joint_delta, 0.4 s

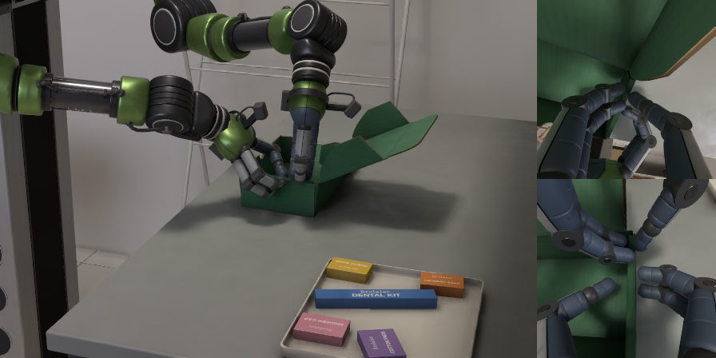R joints -20 -29 111 49 -32 66, 424 -84 49, 75 1 -66, -5 -100 -8, 25, tips 0 -21 129, 12 20 130, -12 20 130. L joints -33 12 91 32 -79 132, 455 -96 78, -7 -1 -100, 12 -99 0, 2, tips 0 11 146, 12 -10 146, -12 -7 145. Torso joints 718. Base. Camera 701 -1410 558, -21 91 -35, 97 23 2

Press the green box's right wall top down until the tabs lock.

R434494594312414781501t500500500i500500500m500500500 L501496486501516489508t500500500i500500500m500484506 T499 B500500500
